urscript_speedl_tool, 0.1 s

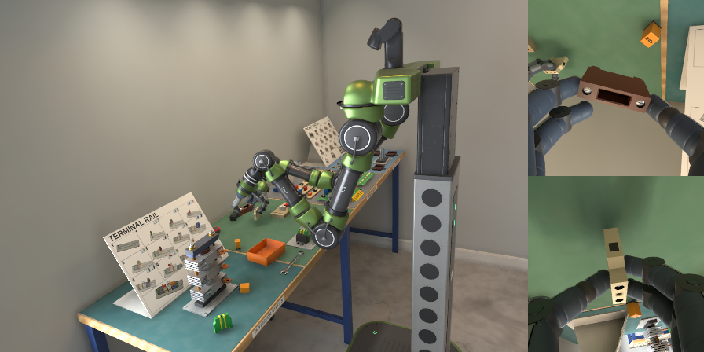R -103 712 1693, -13 85 -50, 88 -13 -45, 6, tips 0 -11 143, 12 12 146, -12 12 145. L -136 574 1429, -20 82 53, -76 21 -61, 48, tips 0 33 145, 12 -37 147, -12 -28 146. Base. Camera 779, -3 31 95, 99 10 0

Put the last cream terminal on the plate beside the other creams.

speedl(in_tool([0.000, 0.000, 0.000, 0.00, 0.00, 0.00]), a=5) # right
rq_move(255) # right
set_thumb([0.000, 0.000, 0.000]) # right
set_index([0.000, 0.000, 0.000]) # right
set_middle([0.000, 0.000, 0.000]) # right
speedl(in_tool([0.168, -0.067, 0.018, -0.06, 0.76, 0.81]), a=5) # left
rq_move(189) # left
set_thumb([0.000, -0.009, 0.000]) # left
set_index([0.000, 0.000, 0.000]) # left
set_middle([0.000, 0.017, -0.001]) # left
set_base([0.000, 0.000, 0.00])
